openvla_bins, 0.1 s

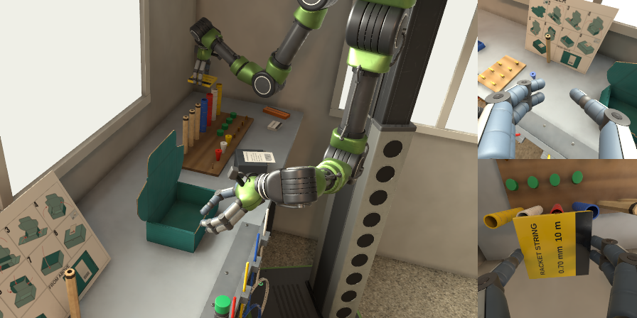R -158 -351 1931, -15 84 52, -27 48 -84, 94, tips 0 -58 146, 12 54 147, -12 54 147. L -72 136 1043, -84 52 14, -17 -51 85, 36, tips 0 27 145, 12 -26 146, -12 -26 147. Base. Camera 920, 9 -86 -51

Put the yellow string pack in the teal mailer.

142 142 116 127 128 127 161 128 128 128 128 128 128 128 128 128 128 128 128 128 128 128 73 128 128 128 128 128 128 128 128 128 128 128 128
